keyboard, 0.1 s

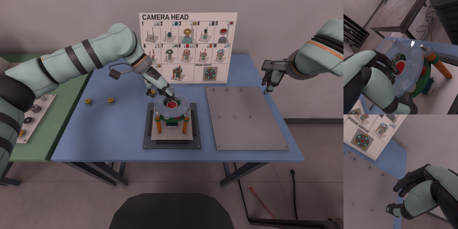R 286 305 316, 0 100 0, 35 0 94, 23, tips 13 22 105, 20 57 105, 5 57 105. L -41 380 331, 2 100 -5, -93 4 36, 25, tips 13 -13 91, 13 -65 91, 5 -37 62. Base. Head 0 48. Camera 508, 0 82 57, 100 0 0

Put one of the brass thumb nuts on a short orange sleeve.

L> a5 r4 w2 q2
